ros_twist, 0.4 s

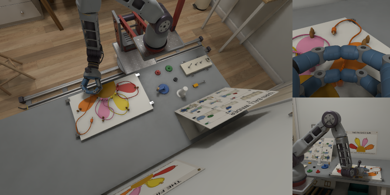R 535 -533 61, 84 -44 -31, -47 -88 0, 0, tips 18 -5 131, 18 5 132, -18 5 131, -18 -8 131. Base. Camera 891 -418 790, -27 22 -94, 42 90 9

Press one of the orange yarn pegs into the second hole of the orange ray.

twist: {linear: {x: 0.000, y: 0.000, z: 0.003}, angular: {x: 0.00, y: 0.00, z: 0.00}}
gripper: {position: 0.003}
thumb: {thumb_x: 0.000, thumb_y: -0.042, thumb_z: 0.009}
index: {index_x: 0.000, index_y: 0.046, index_z: 0.011}
middle: {middle_x: 0.000, middle_y: 0.046, middle_z: 0.011}
ring: {ring_x: 0.000, ring_y: -0.043, ring_z: 0.010}
cmd_vel: {linear: {x: 0.000, y: 0.000}, angular: {z: 0.000}}
